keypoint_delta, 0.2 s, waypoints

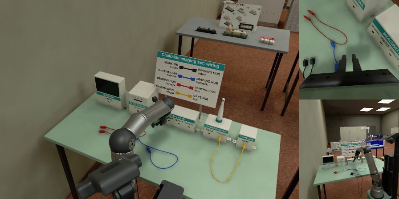R 30 941 1041, -24 90 36, 82 -1 57, 17. Base. Camera 1071, 0 59 81, 100 0 0

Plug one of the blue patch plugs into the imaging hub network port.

R456507515492500484485500492 B500500500
